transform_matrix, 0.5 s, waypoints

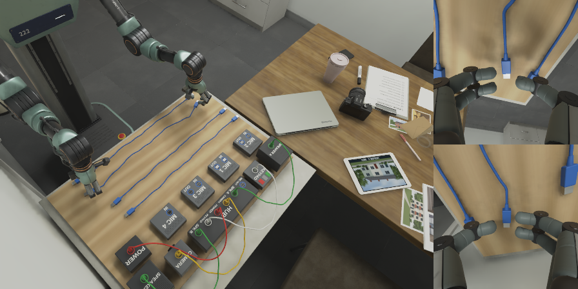R 605 -245 47, -3 -12 -99, 98 -19 -1, 24, tips 0 -21 129, 12 20 131, -12 20 130. L 589 319 47, -3 13 -99, -96 -27 0, 24, tips 0 22 130, 12 -20 131, -12 -20 131. Base. Camera 1153 -300 1006, -30 44 -84, 75 66 8
right matrix: 0.192 0.981 -0.030 0.605 0.973 -0.194 -0.121 -0.245 -0.124 -0.006 -0.992 0.047; gripper: 0.024; thumb: 0.000 -0.021 0.129; index: 0.012 0.020 0.131; middle: -0.012 0.020 0.130
left matrix: 0.268 -0.963 -0.032 0.589 -0.955 -0.269 0.126 0.319 -0.130 -0.003 -0.992 0.047; gripper: 0.024; thumb: 0.000 0.022 0.130; index: 0.012 -0.020 0.131; middle: -0.012 -0.020 0.131
base: 0.000 0.000 0.000

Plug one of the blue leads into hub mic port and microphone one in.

right matrix: 0.239 0.970 -0.032 0.606 0.962 -0.241 -0.125 -0.246 -0.129 0.000 -0.992 0.019; thumb: 0.000 -0.021 0.130; index: 0.012 0.020 0.130
left matrix: 0.345 -0.937 -0.045 0.593 -0.929 -0.348 0.123 0.311 -0.131 -0.001 -0.991 0.019
